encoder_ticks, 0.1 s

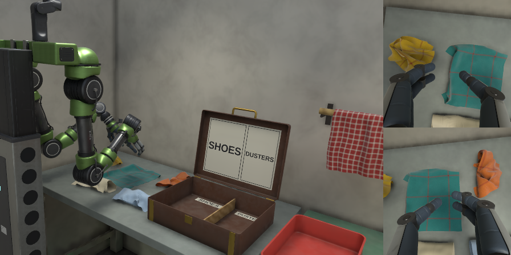R joints -6 -3 131 37 -92 98, 505 -119 959, 51 0 -86, 0 -100 1, 19, tips 0 -19 145, 12 17 147, -12 17 147. L joints -10 9 119 35 -96 105, 551 86 958, 40 2 -92, 0 -100 -2, 46, tips 0 32 146, 12 -31 147, -12 -31 147. Torso joints 608. Base. Camera -783 -1378 1532, 80 56 -23, 58 -81 5
1981,2009,3536,2464,1000,3159,19,0,-19,145,12,17,147,-12,17,147,1932,2145,3404,2441,951,3247,46,0,32,146,12,-31,147,-12,-31,147,608,0,0,2048

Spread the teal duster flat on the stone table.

1999,2051,3457,2485,955,3183,15,0,-13,143,12,12,145,-12,12,145,1940,2200,3293,2425,930,3245,50,0,34,146,12,-33,147,-12,-33,147,608,0,0,2048
